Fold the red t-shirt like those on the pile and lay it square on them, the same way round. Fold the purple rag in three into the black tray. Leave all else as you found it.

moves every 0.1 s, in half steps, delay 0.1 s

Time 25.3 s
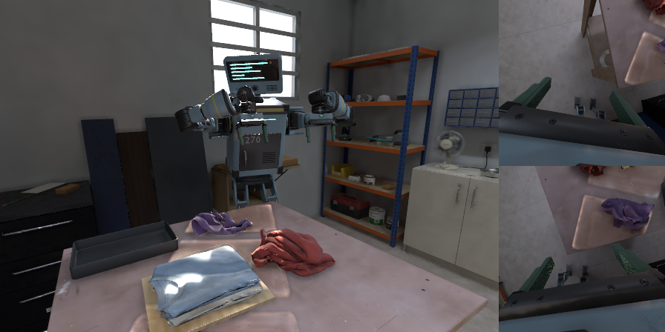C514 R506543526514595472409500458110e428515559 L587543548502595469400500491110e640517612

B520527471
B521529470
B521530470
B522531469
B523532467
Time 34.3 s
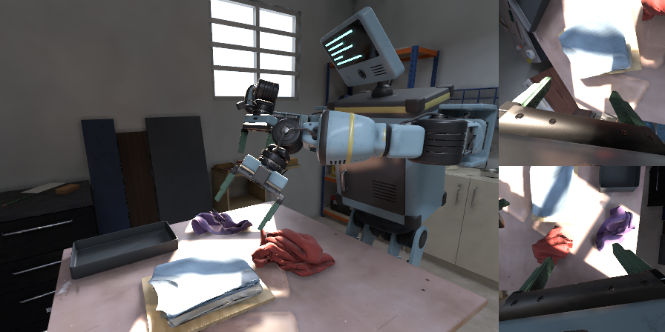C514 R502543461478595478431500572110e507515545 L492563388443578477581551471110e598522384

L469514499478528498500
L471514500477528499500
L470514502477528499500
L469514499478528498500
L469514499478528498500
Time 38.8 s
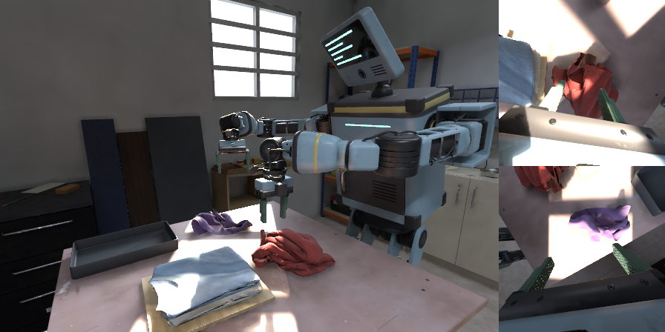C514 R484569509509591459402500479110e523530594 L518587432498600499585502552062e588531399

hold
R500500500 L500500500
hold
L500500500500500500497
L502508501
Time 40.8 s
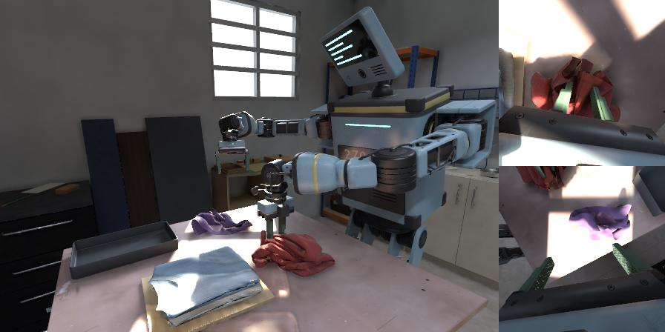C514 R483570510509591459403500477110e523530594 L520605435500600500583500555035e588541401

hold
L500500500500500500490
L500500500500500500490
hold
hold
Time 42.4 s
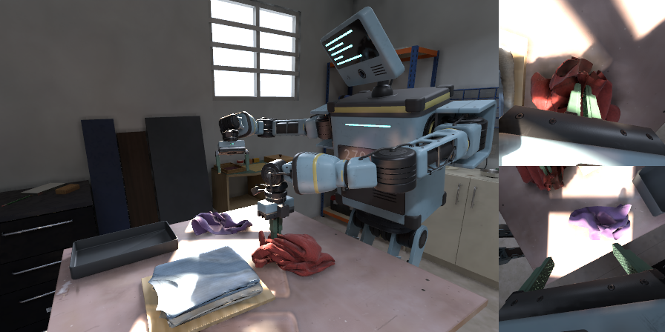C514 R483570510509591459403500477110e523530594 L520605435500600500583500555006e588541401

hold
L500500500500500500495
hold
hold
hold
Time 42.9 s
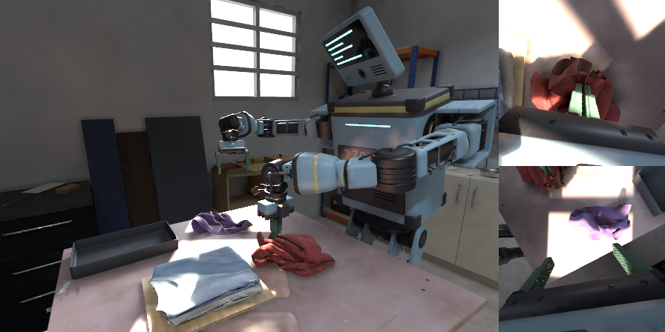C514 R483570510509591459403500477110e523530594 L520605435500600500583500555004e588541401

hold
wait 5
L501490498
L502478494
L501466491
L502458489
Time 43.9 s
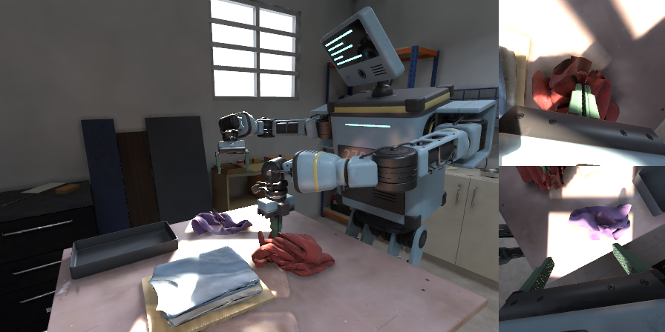C514 R483570510509591459403500477110e523530594 L520602434500600500583500555004e588540400

L505452489e503468485
L504448486
L504450486
L503454488
L503464492
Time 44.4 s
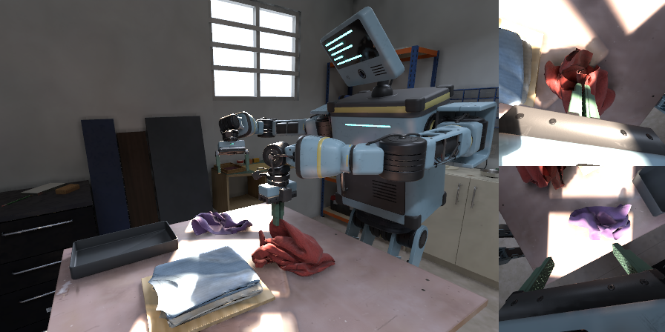C514 R483570510509591459403500477110e523530594 L521588430500600500583500555004e590531395

L502472494
L502486497
hold
hold
hold
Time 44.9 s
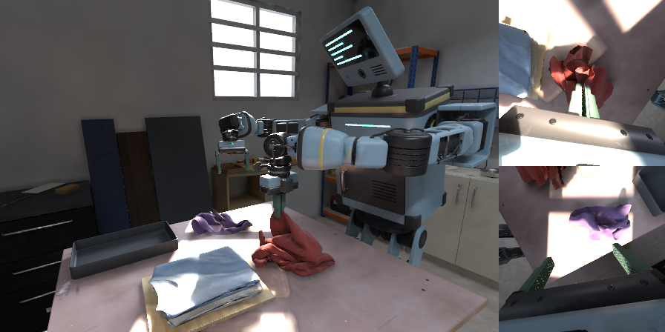C514 R483570510509591459403500477110e523530594 L522583429500600500583500555004e590530394

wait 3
R504498498497498498500 L504488493503500502500
R509494494493496496500 L510474488507500504500
R514490490491496496500 L517460480512500508500
R518490488489496495500 L524454477516500508500
R521488485484494495500 L527446472518500509500
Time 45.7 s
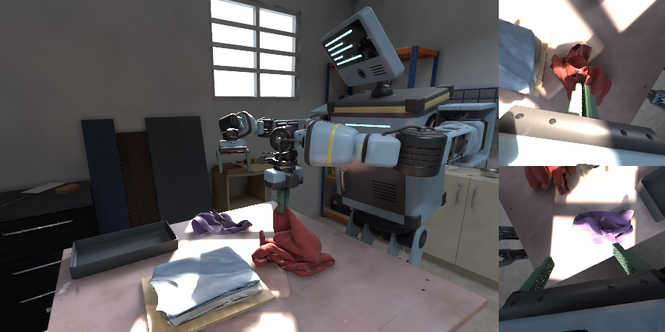C514 R485568509513588454403501475110e524530595 L524577426495600507583501555004e594529389

R523486484483492494500 L530440469518500512500e550484444
R521484485483492494500 L530438469518500512500
R521486485483494494500 L530436472520500510500
R523486484484494495500 L528434475520500510500
R523484484484492495500 L523430479518500512500
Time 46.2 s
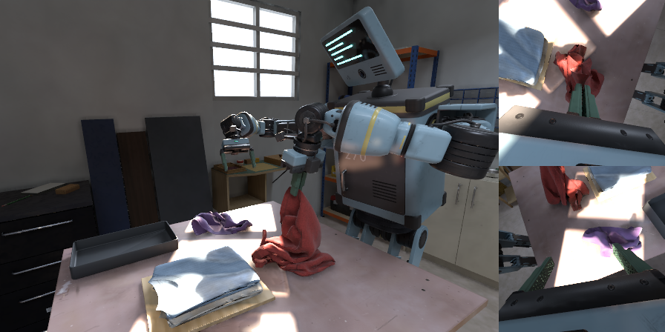C514 R492564504521578441405502468110e526530597 L533558418483595525583500555004e610525373

R521484485483492494500 L518426490518500512500
R521486485483492494500e504494505 L513424501520500510500
R523486486484492492500 L509420508520500510500
R521484485484494492500 L509420508517500511500e515478491
R521486485483494494500 L510422507517500511500e515476491
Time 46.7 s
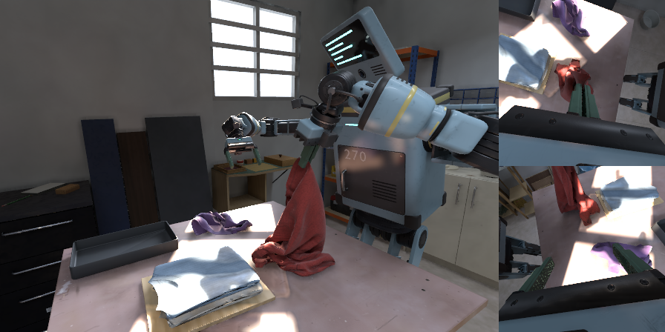C514 R498560500531566431408502461110e527530599 L537537418473587541583500555004e617521368

R521484485483492494500 L510418507518500512500
R523484486484492495500 L510418507518500512500
R521484485484494495500 L507420507517500511500
R520486487484494495500 L507428507516500508500
R516488489485494493500 L507434507513500509500
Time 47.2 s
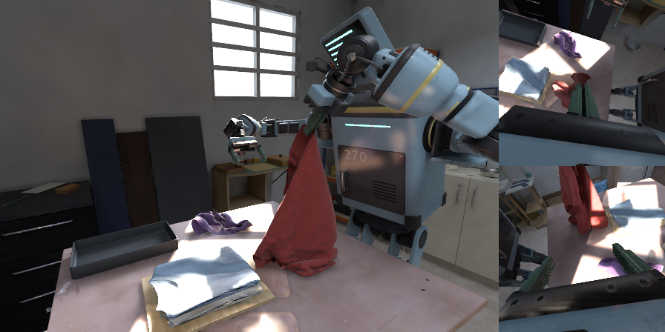C514 R504556496538554425410501456110e528531599 L540517419465577553583500555004e619517367

R514490493489496495500 L507446504512500508500
R512492493492496497500 L505460503508500505500
L502480501505500503500
R501498498498500499500 L500494500
L500500500
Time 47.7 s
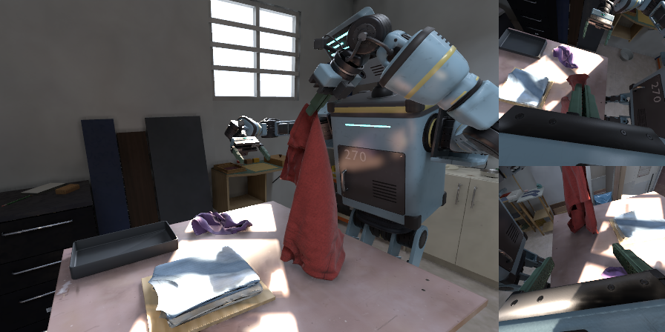C514 R506554494542547422412500452110e528531600 L541506420461571559583500555004e619515367

hold
hold
hold
hold
hold
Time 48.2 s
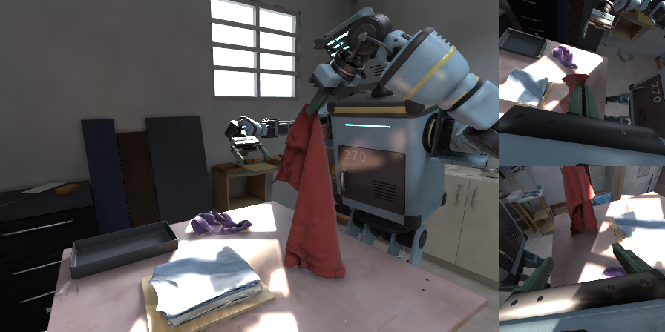C514 R506554494542547422412500453110e528531600 L541506420461571559583500555004e619515367

hold
hold
hold
hold
hold
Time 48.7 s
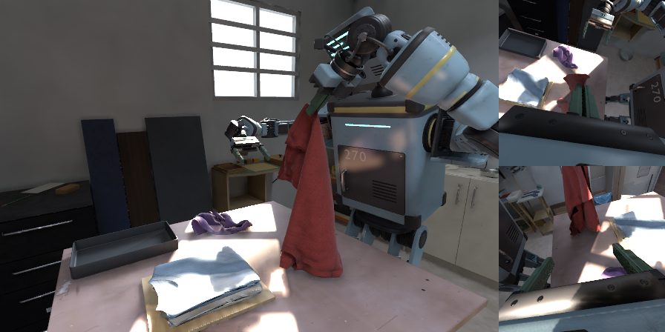C514 R506554494542547422412500453110e528531600 L541506420461571559583500555004e619515367

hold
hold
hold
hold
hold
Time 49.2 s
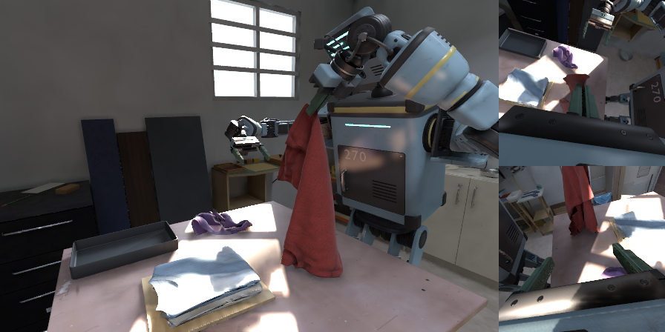C514 R506554494542547422412500453110e528531600 L541506420461571559583500555004e619515367

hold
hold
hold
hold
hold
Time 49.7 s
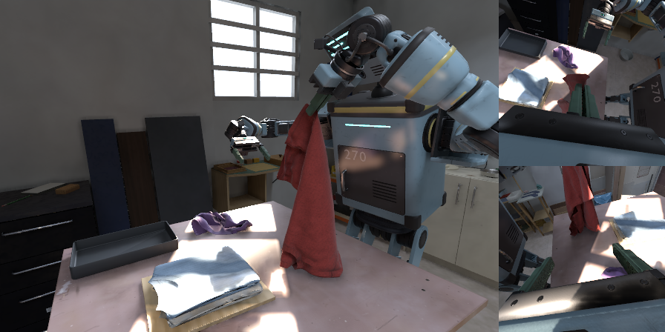C514 R506554494542547422412500453110e528531600 L541506420461571559583500555004e619515367

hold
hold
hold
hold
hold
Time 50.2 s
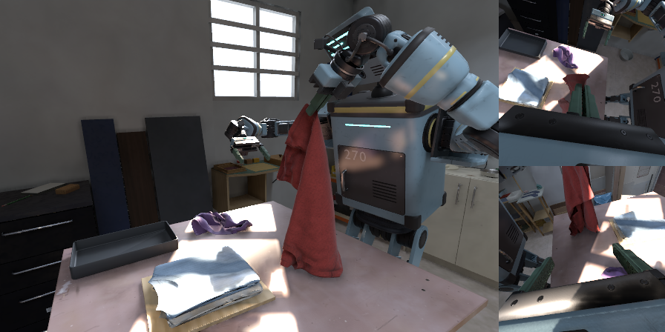C514 R506554494542547422412500453110e528531600 L541506420461571559583500555004e619515367

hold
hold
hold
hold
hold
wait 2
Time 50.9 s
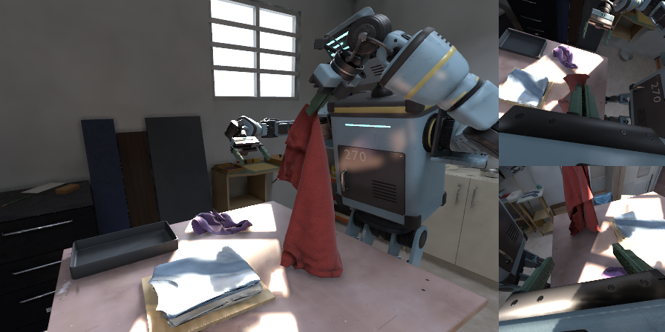C514 R506554494542547422412500453110e528531600 L541506420461571559583500555004e619515367

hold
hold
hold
R504496491500496500500 L500498500500504500500e499494502
R506492480498494499495 L500494500502510501500e495492504
R507488471497492498500 L499492502503514499500
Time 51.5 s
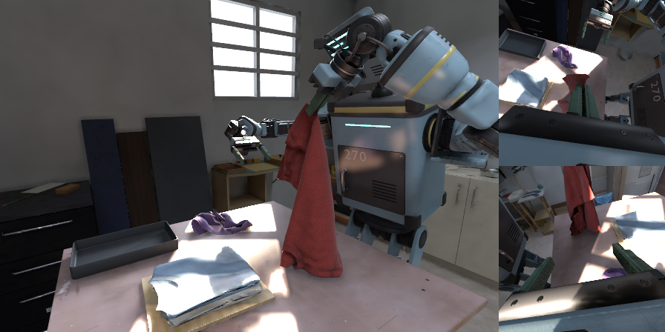C514 R507553493543547423413500451108e527532599 L541505420462571560585500553004e619514367

R508486465498490496496 L500492500501516498500
R510482459498488496500 L500488500502520501500
R509480456497486498496 L500486500502522501500
R510480454497486498500 L502488501502522501500
R512480453495486497496 L501488503502524501500
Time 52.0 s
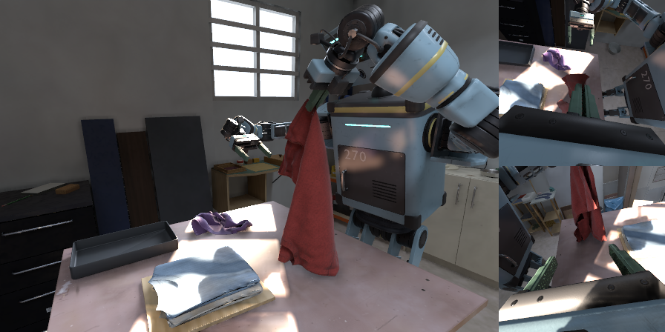C514 R510548481554543427419501441097e519536586 L541502420475569568594500535004e614513371

R512478453495486497500e473502449 L500488500503524499500
R510478454497486498496 L500488500503522499500
R510480454497486498500 L502488501502522501500
R510482454497486498496 L502488501502524501500
R510480454495488497500 L500486500500524500500
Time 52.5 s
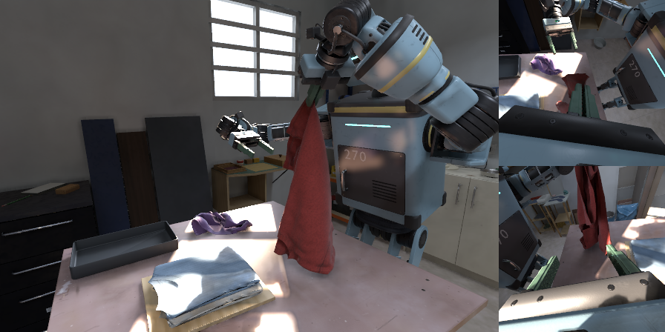C514 R512543469564539433427501431085e513537574 L541500421489568573599500516004e608511376

R509480456496488495497 L500488500500522500500
R510480459498488496500 L501490498502520501500
R509482463497488498500 L501490498503518499500
R507488471498490499500 L503490499501516498500e489480521
R505490477498494499500 L502494501500512500500e494482513
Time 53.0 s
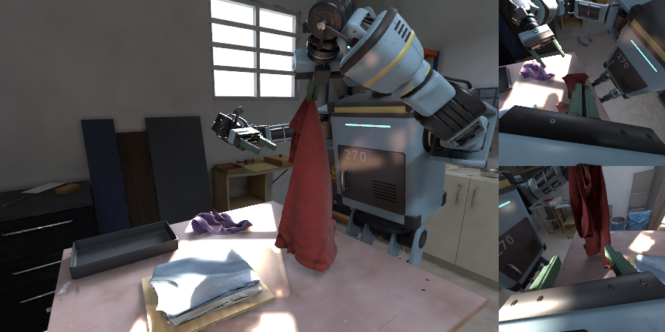C514 R515538457573535441437501423082e509537557 L542496420504567574600500495004e601505384

R503494488 L500496500
R500498496500500500497
R500500500500500500497
hold
hold
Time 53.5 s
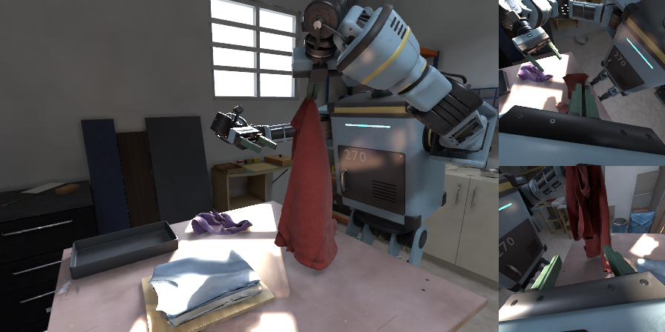C514 R515537456573534442438500422079e508537554 L542496420506567574600500492004e601504385

hold
hold
hold
hold
hold
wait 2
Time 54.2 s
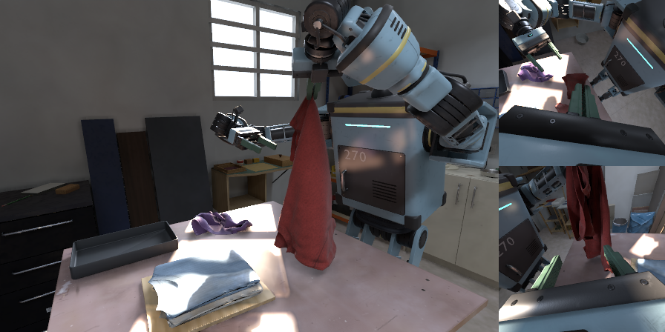C514 R515537456573534441438500422079e508537554 L542496420506567574600500493004e601504385

hold
hold
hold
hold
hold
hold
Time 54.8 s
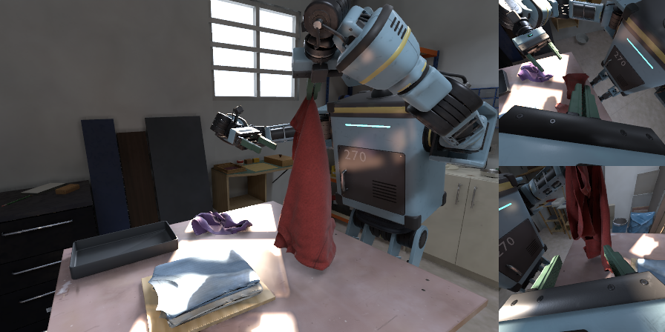C514 R515537456573534441438500422079e508537555 L542496420506567574600500493004e601504385

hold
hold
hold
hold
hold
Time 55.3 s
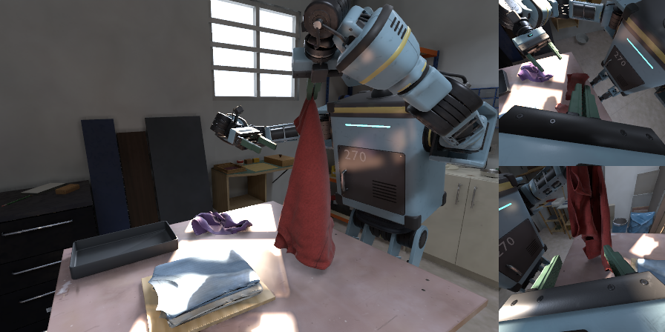C514 R515537456573534441438500422079e508537555 L542496420506567574600500493004e601504385

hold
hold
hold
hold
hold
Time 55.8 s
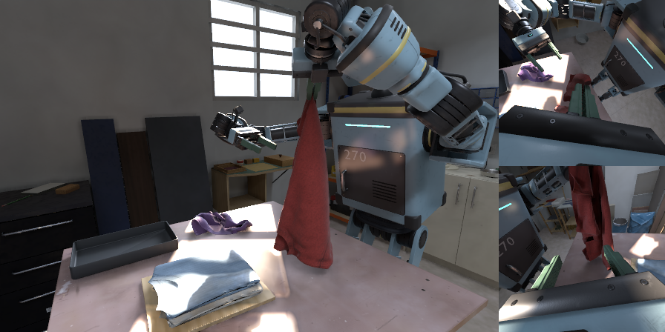C514 R515537456573534441438500422079e508537555 L542496420506567574600500493004e601504385

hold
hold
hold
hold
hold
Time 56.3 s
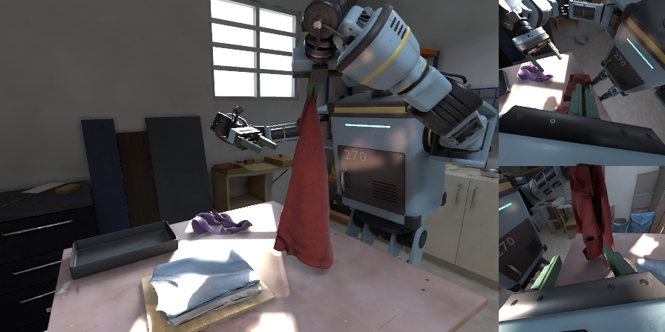C514 R515537456573534441438500422079e508537554 L542496420506567574600500493004e601504385

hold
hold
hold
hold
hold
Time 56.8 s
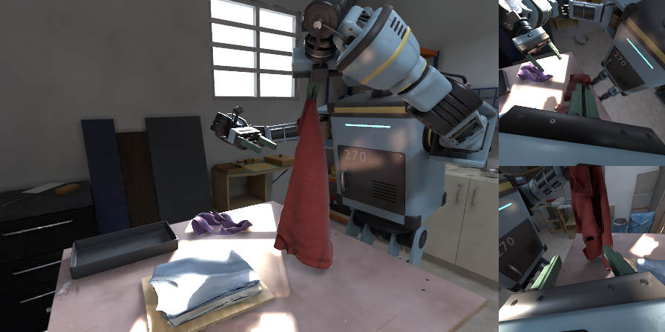C514 R515537456573534441438500422079e508537554 L542496420506567574600500493004e601504385

R508500495e501494503
R516500489500502500497
R525502483500504500500
R529506478500506500500
R533504474500506500500
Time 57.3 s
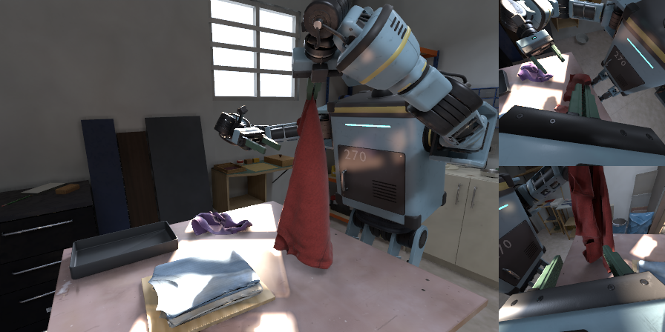C514 R519538453572534440436500423076e508537555 L542496420506567574600500493004e601504385

R538504475500506500496
R539506473498506499500
R537508472e498500492
R536512471500502500500
R534514470
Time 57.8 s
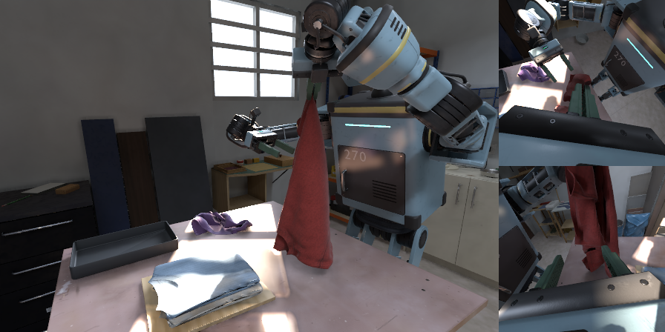C514 R531540445569534437432500426072e508538553 L541496420506567574600500492004e601504385

R530514472
R528514475
R520512480
R517508485
R510504492
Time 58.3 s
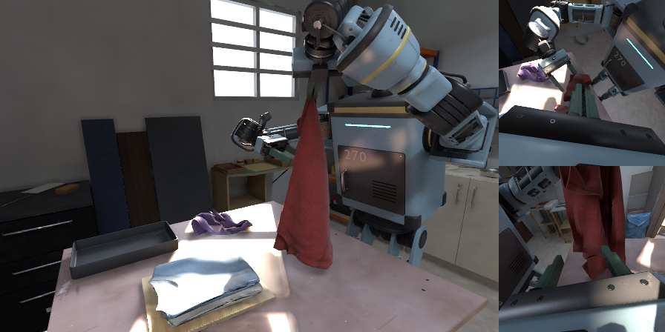C514 R537543438569534436432500426072e508540548 L542496420506567574600500492004e601504385

hold
hold
R499500502500500500484
hold
hold
hold
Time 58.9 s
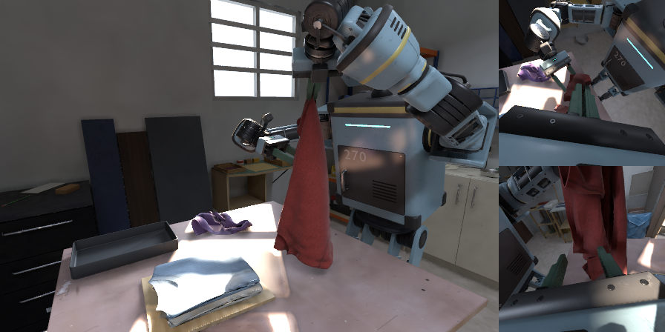C514 R538543438569534436432500426056e508540548 L542496420506567574600500493004e601504385

R500500500500500500486
hold
hold
hold
R500498500500500500486
hold
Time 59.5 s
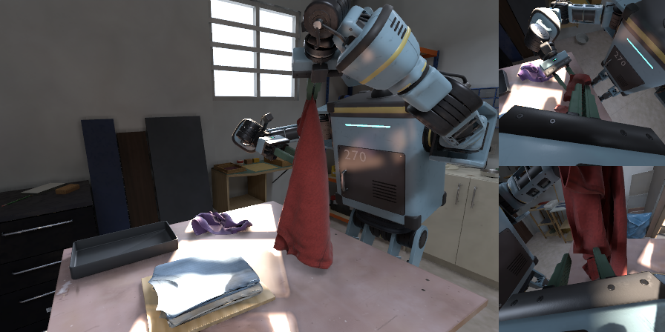C514 R538543438569534436432500426035e508540548 L542496420506567574600500493004e601504385

hold
hold
R500500500500500500486
hold
hold
